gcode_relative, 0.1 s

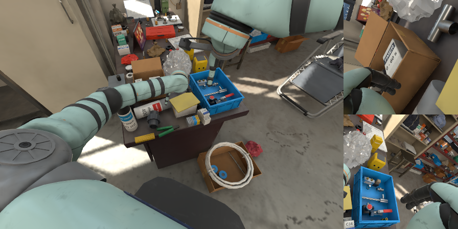R 463 65 391, 0 0 -100, 100 0 0, 81, tips 13 -10 103, 18 89 104, 3 90 105. L 547 305 96, -26 23 -94, -68 -73 0, 81, tips 13 10 103, 18 -89 104, 3 -89 105. Camera 94 32 671, 52 25 -82, 41 -91 -2

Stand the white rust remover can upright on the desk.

T2 G91 G1 X-2.1 Y1.4 Z-5.6 A0.0 B0.0 C0.0 S71.8
T2 M100 (thumb) 0.0 -10.4 2.1
T2 M100 (index) 0.0 6.3 2.1
T2 M100 (middle) 0.0 4.3 1.0
